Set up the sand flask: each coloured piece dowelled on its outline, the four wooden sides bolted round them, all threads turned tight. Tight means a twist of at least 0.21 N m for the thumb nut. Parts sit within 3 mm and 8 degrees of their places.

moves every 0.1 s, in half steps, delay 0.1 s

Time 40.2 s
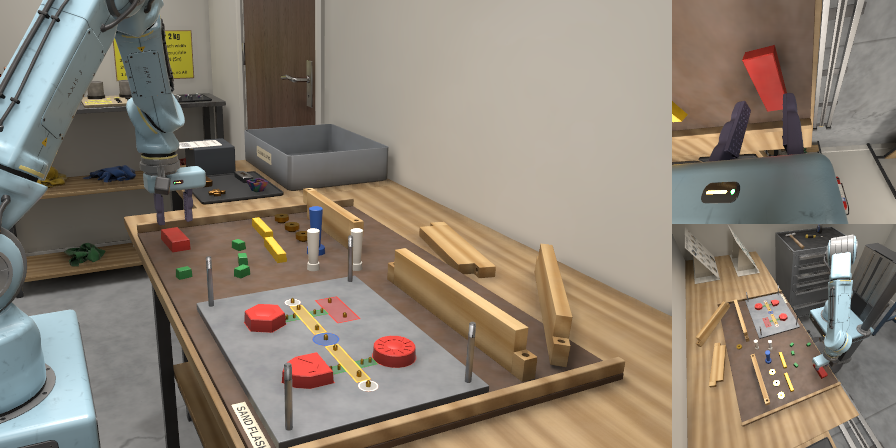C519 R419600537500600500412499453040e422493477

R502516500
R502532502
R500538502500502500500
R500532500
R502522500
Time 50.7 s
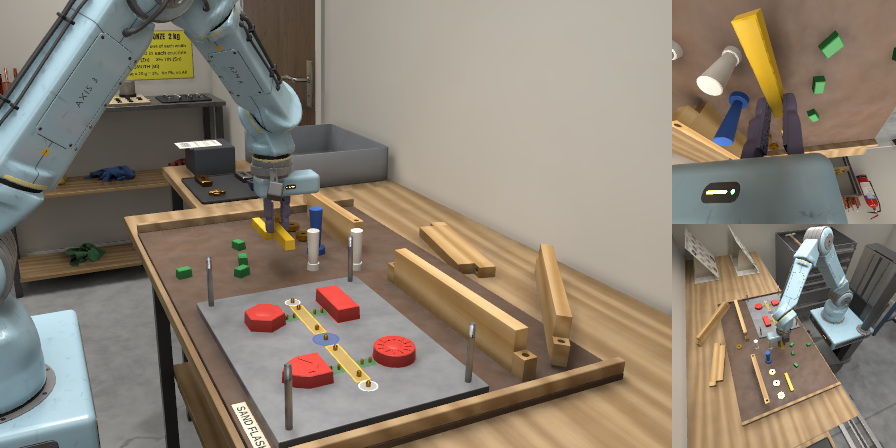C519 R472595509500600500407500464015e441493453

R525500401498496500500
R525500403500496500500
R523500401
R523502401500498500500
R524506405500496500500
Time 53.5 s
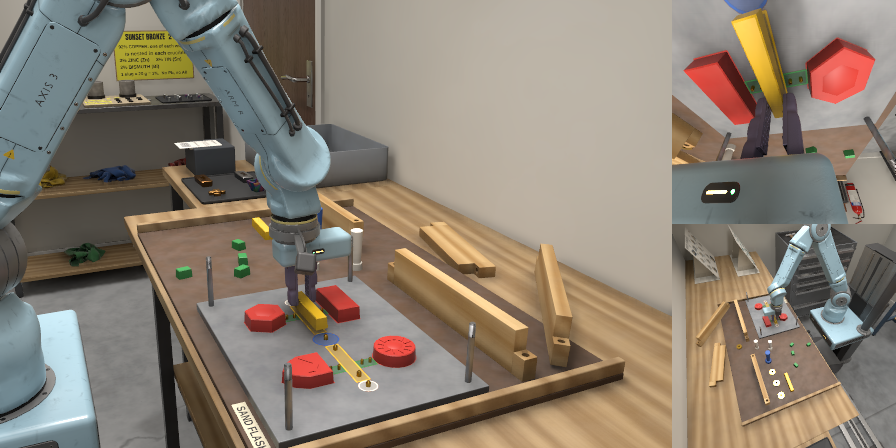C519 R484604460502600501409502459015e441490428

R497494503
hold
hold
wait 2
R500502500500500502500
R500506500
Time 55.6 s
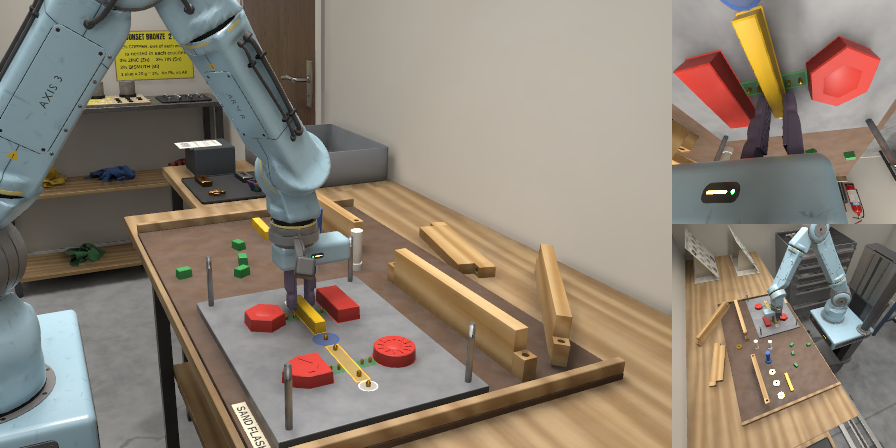C519 R483605460501600500409501459015e442490428

hold
hold
R500492500
R500474500
R496456509
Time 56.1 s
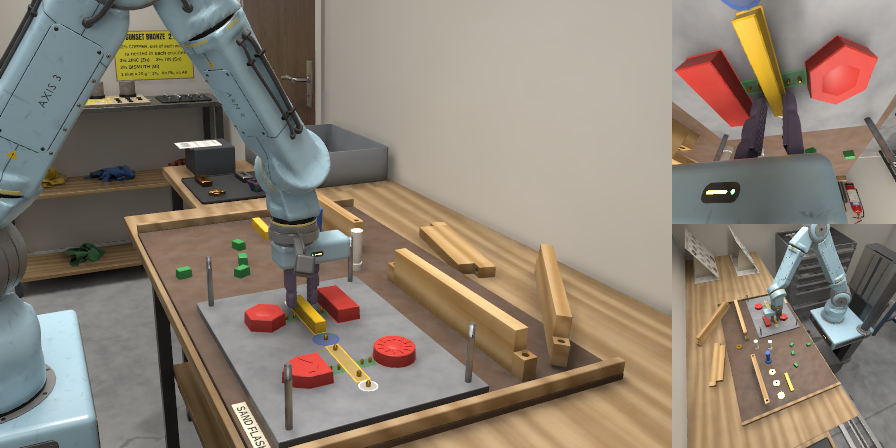C519 R483604460501600500409501459020e442490428

R488446536
R482454564
R480472584
R478490595500500502503
R474498601
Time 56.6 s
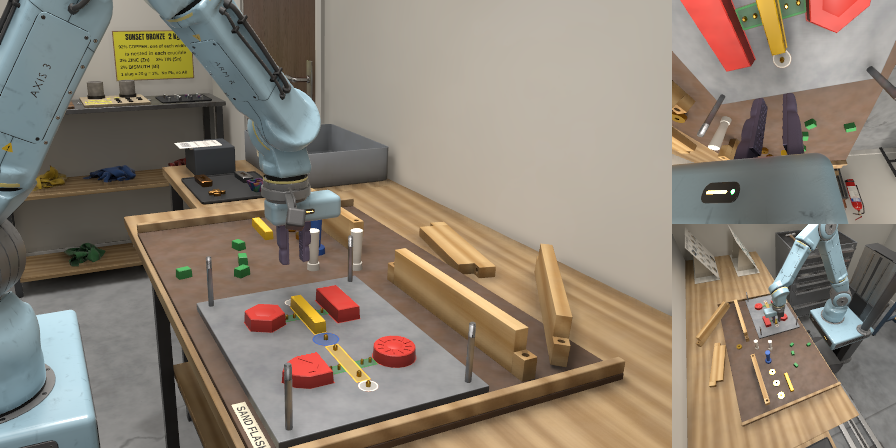C519 R480593476501600500409501459020e435486433

R475500599500502500500
R474500601
R474500601
R475500599
R474500601500502500500
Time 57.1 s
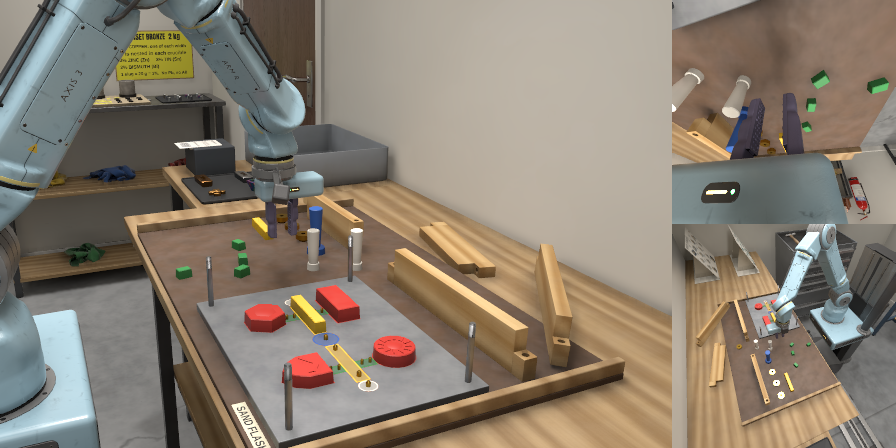C519 R473593503501600500408500460023e438490447

R475500599
R475500599
R475500599502502500500
R475500599
R475500599
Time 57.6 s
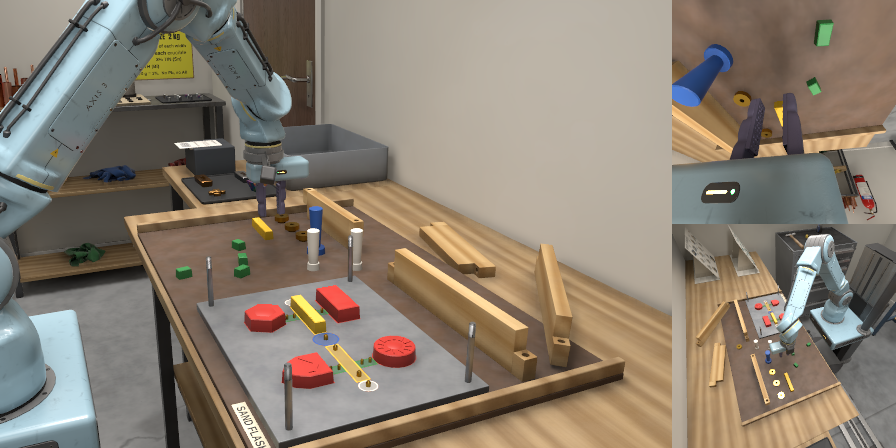C519 R466593531500600500408500462023e440497465

R477504597500500502500
R479516588
R483526570
R488532545
R496530520
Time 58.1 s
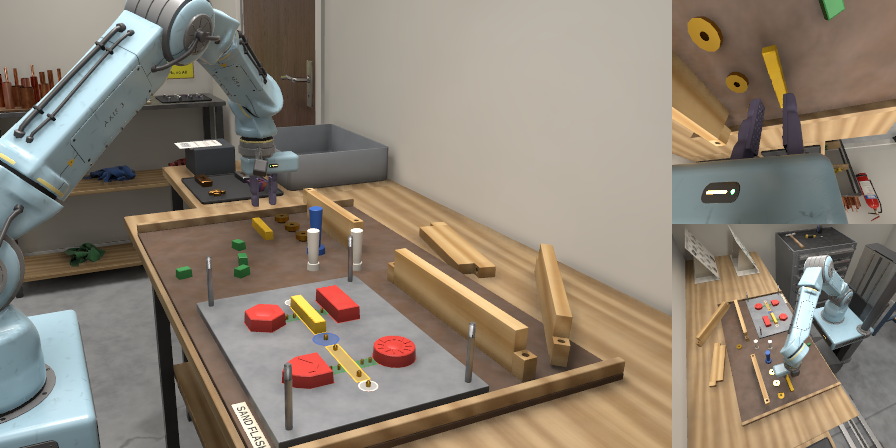C519 R460597554499600499408499462023e440509483

R499516506
R500506502
hold
R500500498500502500500
hold
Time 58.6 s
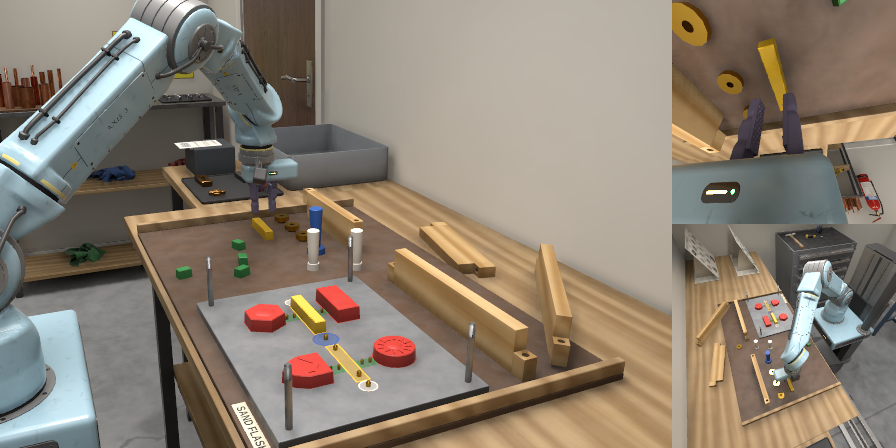C519 R460601556500600500408499462023e441512486

hold
R498516500
R498532500
R498538500
R498532500
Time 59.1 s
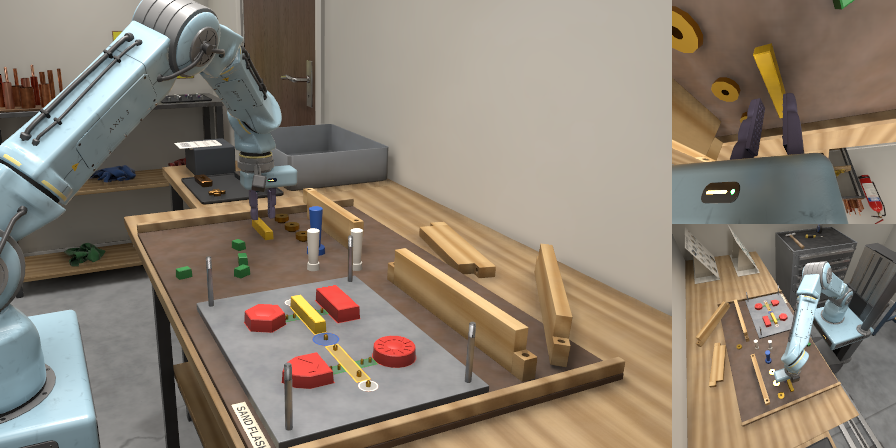C519 R460605555500600500407499462023e441513486

R500520500
R504510501
hold
hold
R500500500500500498477
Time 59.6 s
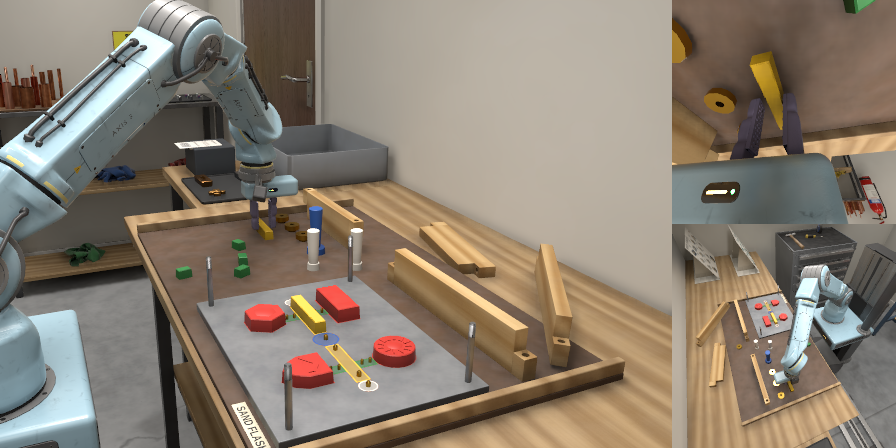C519 R460609555500600500407499462023e442515488

hold
R500500500500500500500
R500500500
hold
hold
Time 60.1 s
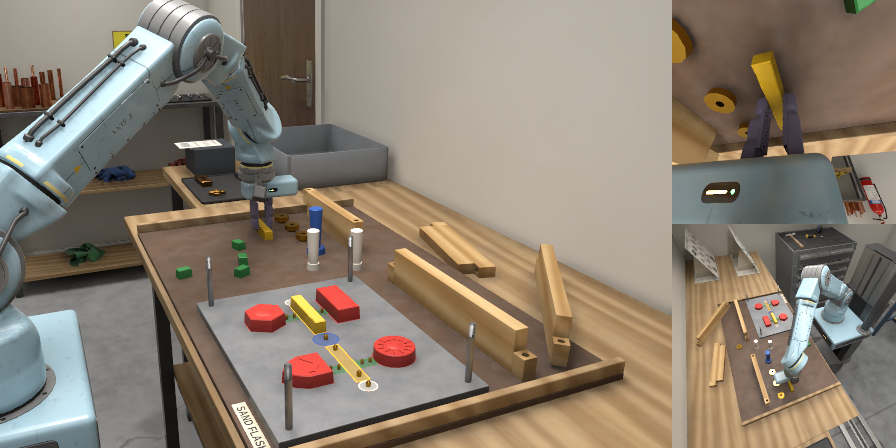C519 R460609555500600500407500463015e442515488

R504480491500504500500
R507458477500510500500
R513436458500526500500
R519424441500542500500
R527418422500556500500
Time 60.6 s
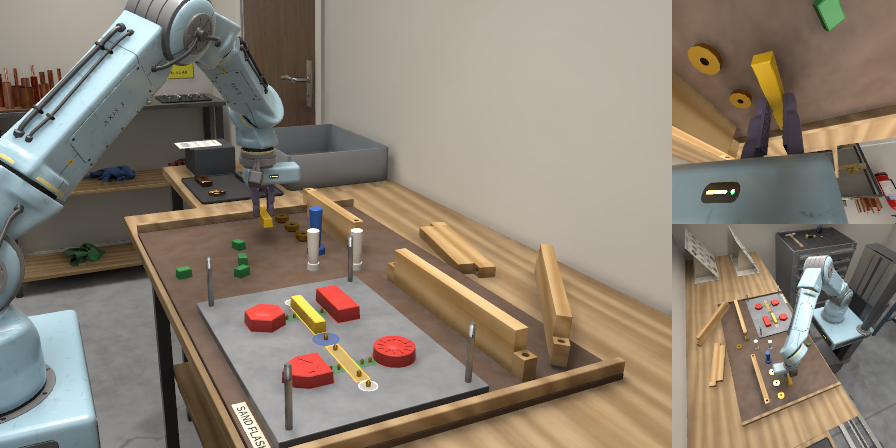C519 R462599549500600500403500476015e440509483

R531424411500564502500e477438426
R533440401498568502500e479446426
R535462395498572502500
R534482397500572500500
R536494397500572500500
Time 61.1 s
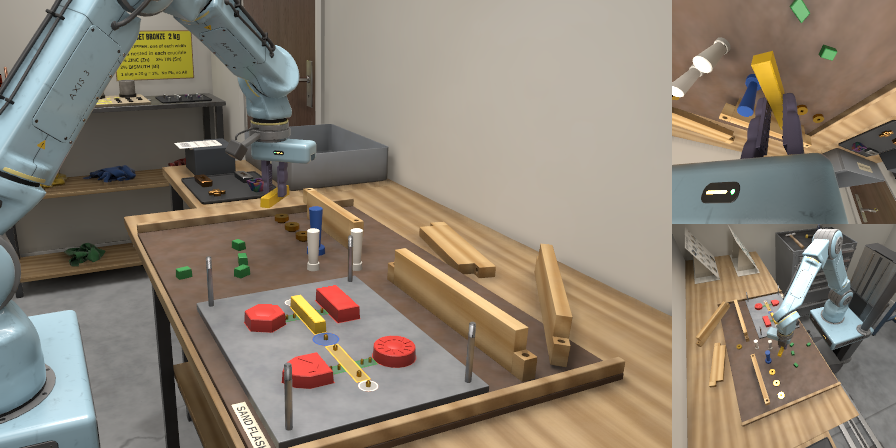C519 R471583523500600500408500539015e434493463

R535500401498570500500
R533502405498570500500
R533500405500570500500
R533500405500570500500
R532500407500570500500
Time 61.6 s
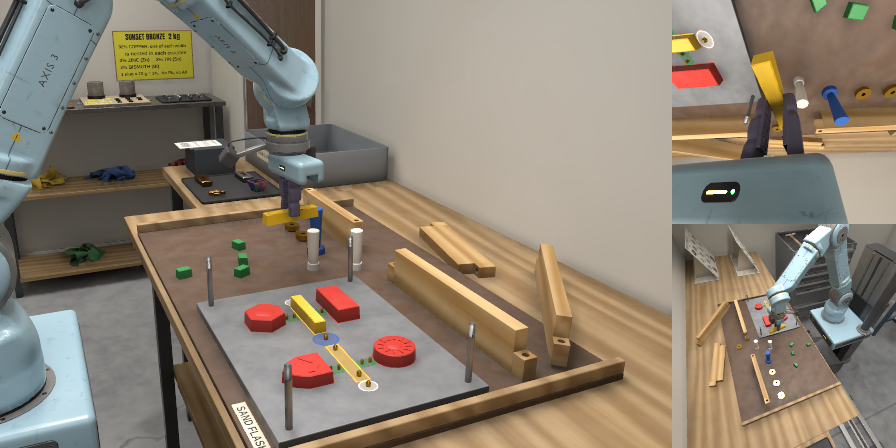C519 R480582495500600500453500588015e428486452

R532500409500570502500
R534500405500572502500
R535500403500570500500
R533500401498570500500
R533502401498570500500
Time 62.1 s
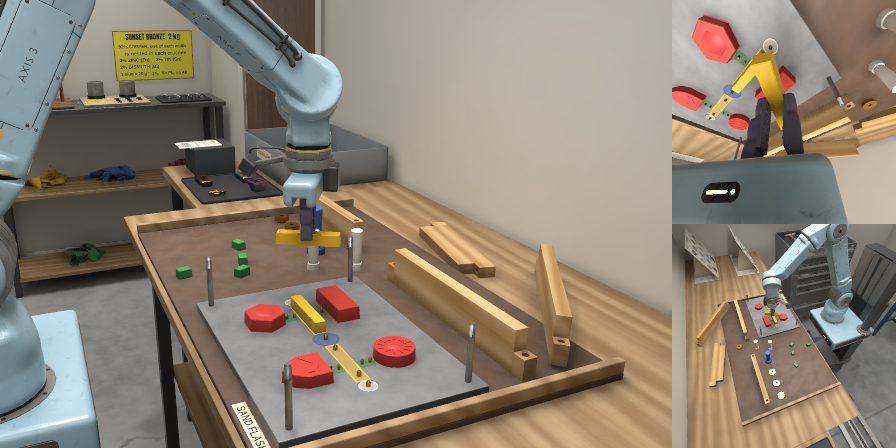C519 R489582469500600500519500598015e427483444

R537506395500572500500
R537514391500570500500
R539536392500568500500
R535560401500564500500
R527568420500554500500
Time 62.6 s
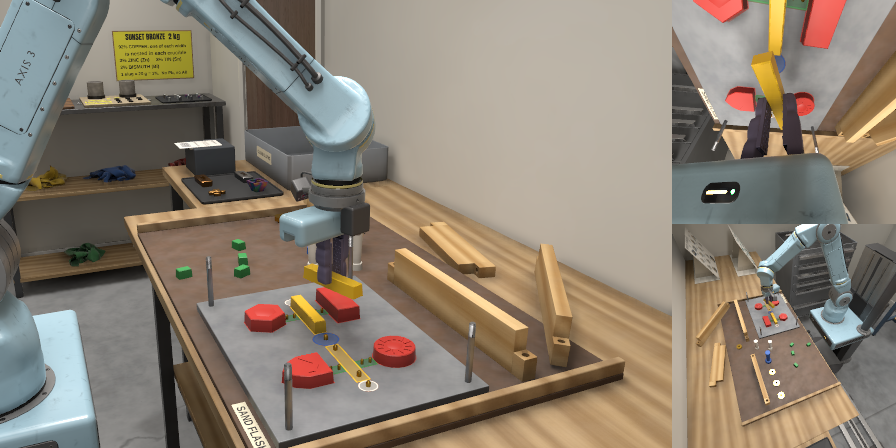C519 R498588440500600500576500565015e433485438

R522568437498544500500
R515554458498528500500
R509536477500512500500
R502518490
R500508498
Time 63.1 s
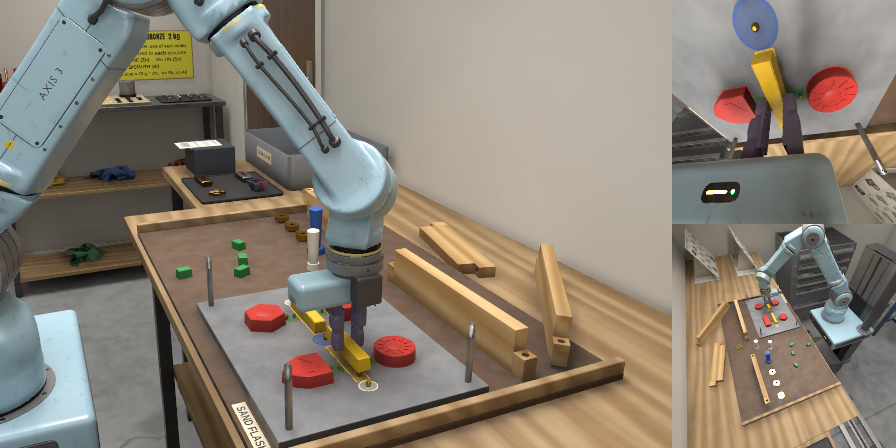C519 R503603427499600500591501540015e445493436

R500500502
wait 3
R500500498
R498500498500502502500
R498502498
R498506498
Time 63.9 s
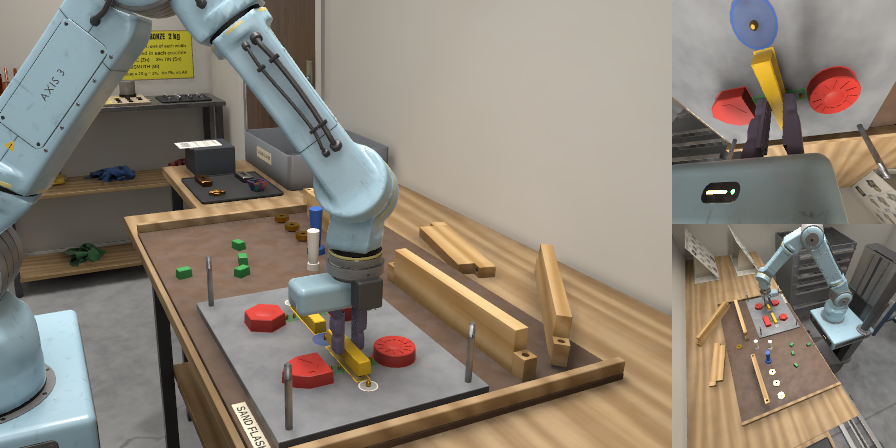C519 R502603427499600500592501540015e446493436

R498508498
R500508500
R500510500
R500512500
R500506500
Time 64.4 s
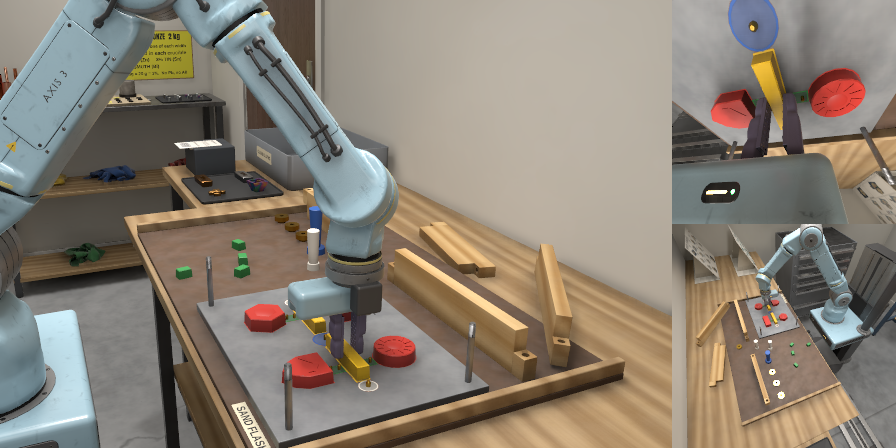C519 R502605426499600500592502540015e447494436

hold
hold
R500500500
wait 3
R500500500500500500510
R500500500500500500506
hold
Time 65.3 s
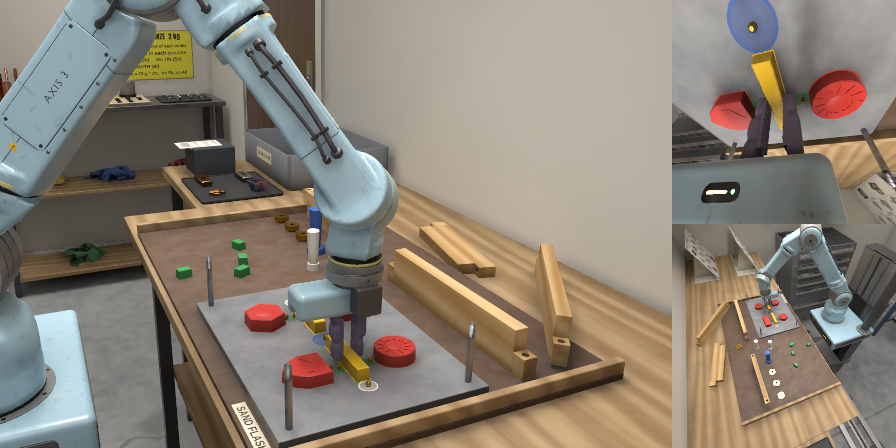C519 R502605427499600500592501540016e447494436

hold
R500494500
R500476500
R496458509500494500500
R484446529500480500500
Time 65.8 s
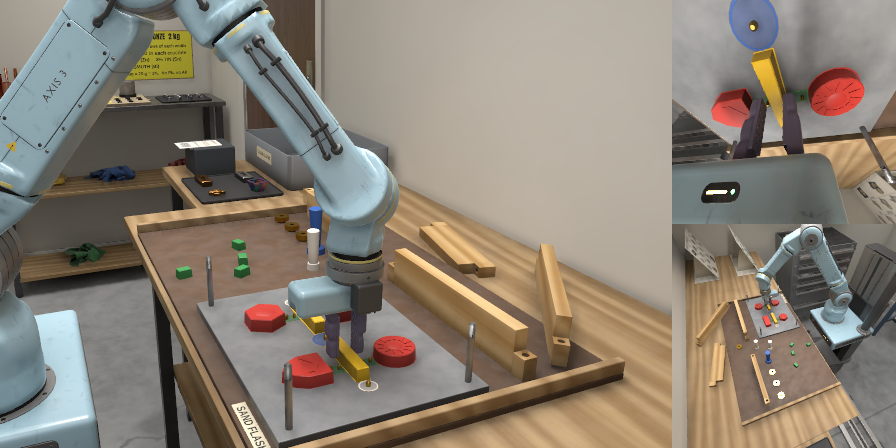C519 R502603426499600500592501540021e446493436

R468452555500466500500
R453472576500450500500
R447490585500440500500
R449498585500436500500
R452500582500434500500
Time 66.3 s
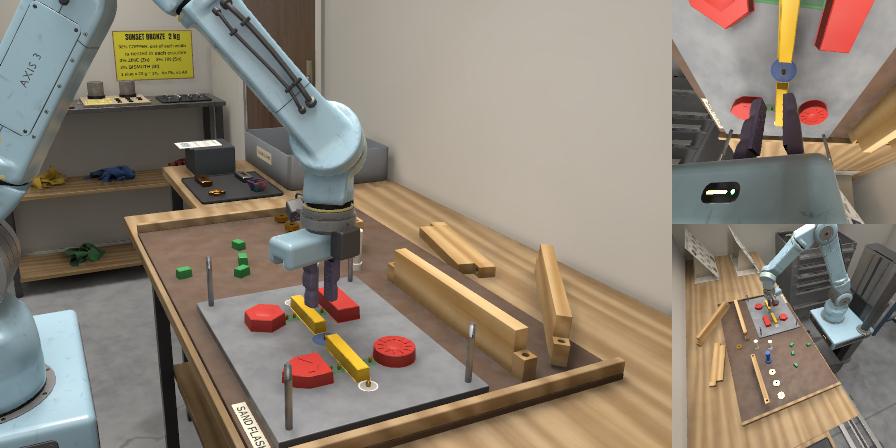C519 R493593442499600499571501571021e434486439

R453500578500434500500
R456498574502434500500
R456500572502434500500
R456502572500436500500
R456500572500436500500
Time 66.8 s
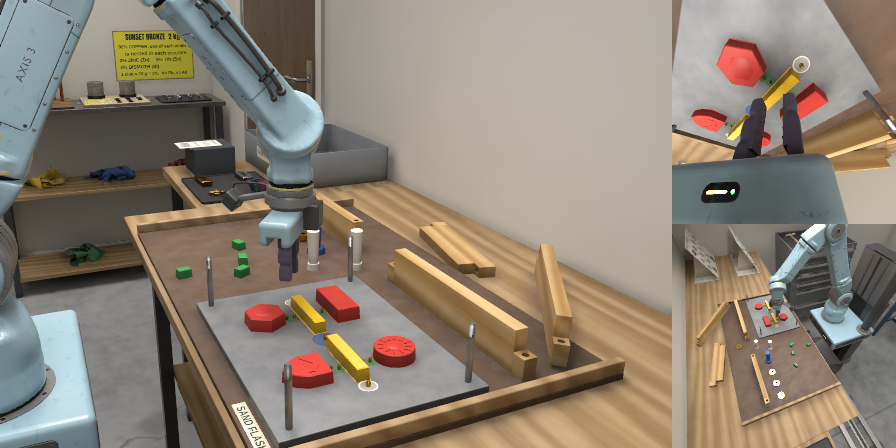C519 R481593464499600499515501599021e427483443

R456500572502436500500
R455500576502434500500
R453500578500436500500
R450502581500438500500
R449506585500438500500
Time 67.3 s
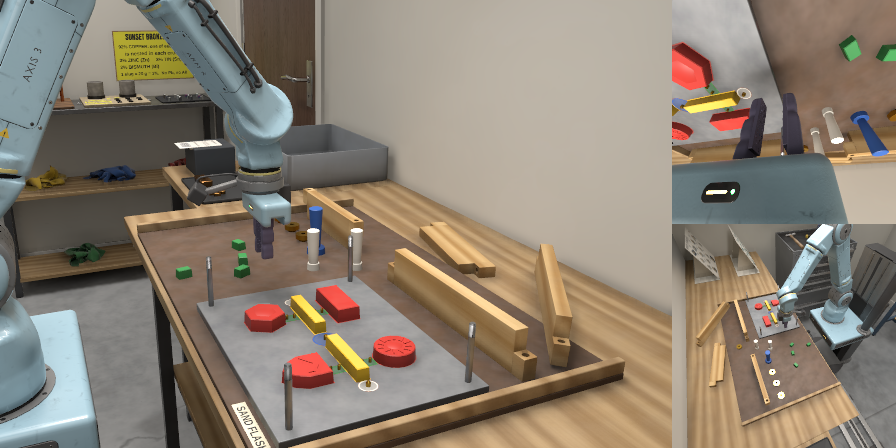C519 R468593485499600499455500589021e424483448

R455514578500448500500
R462524562502460500500
R478532536502478500500
R490530516500492500500
R497516505
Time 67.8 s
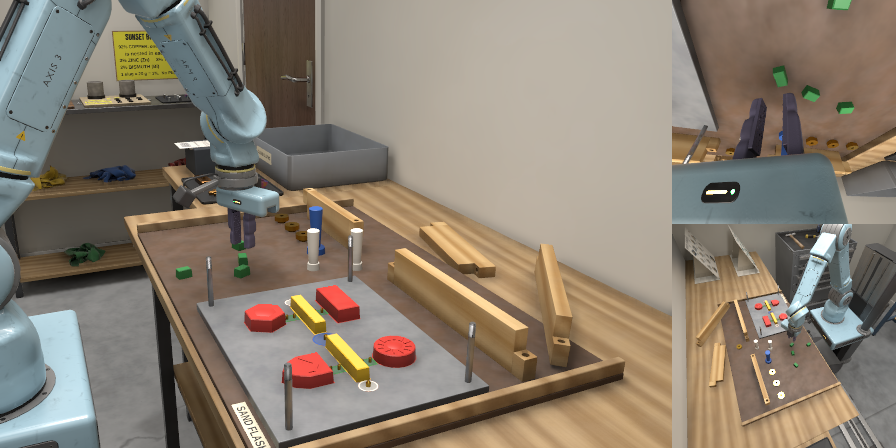C519 R457598503500600500421500562021e427487457

R500504500
hold
hold
hold
R500516498500498500500
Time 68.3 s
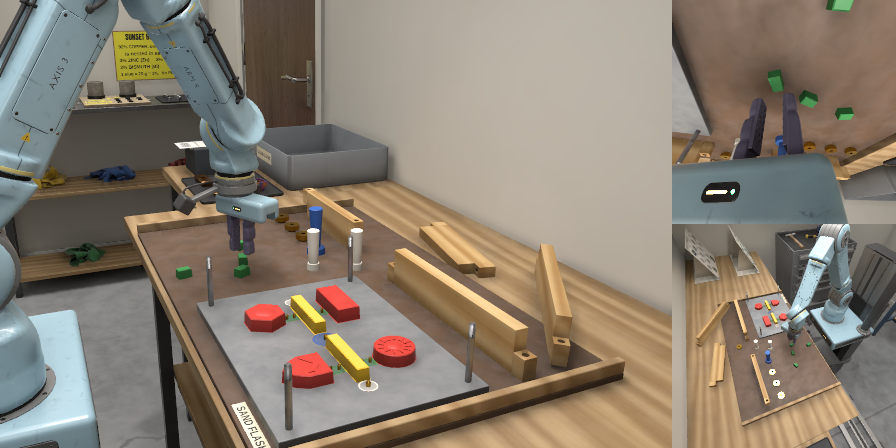C519 R457600504500600500421500561021e428488459

R498530498
R500536500
R500532500
R500522498
R501512496
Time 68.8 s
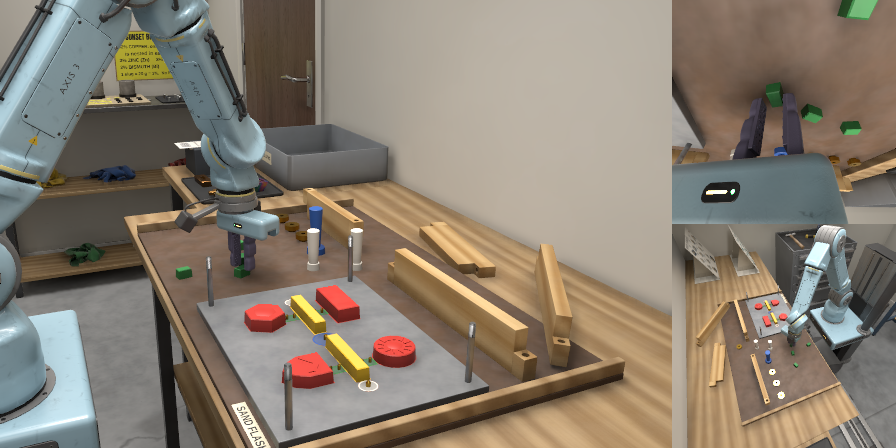C519 R457608503500600499420500561021e431491462

hold
hold
R500498500502500500479
hold
hold
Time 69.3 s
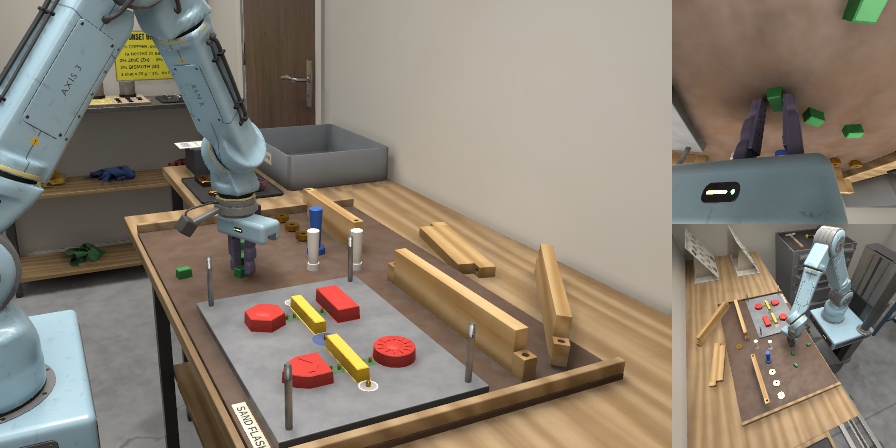C519 R457609503499600500420499561019e432491462

hold
hold
hold
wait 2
R503484495
R509464486500502500500
